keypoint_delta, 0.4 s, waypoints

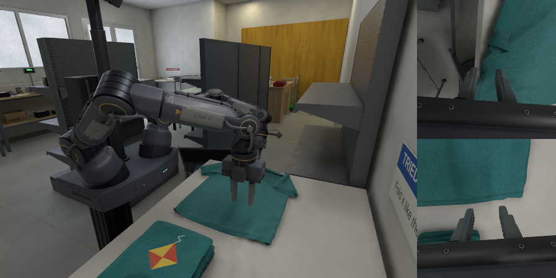R 87 380 553, 0 100 -1, 89 0 -47, 39. L 217 471 978, -19 91 -36, -41 -41 -81, 27. Base. Camera 1302, -1 33 94, 100 3 0

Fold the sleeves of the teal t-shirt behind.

R500500499 L502466482517514517508505524 B501501501
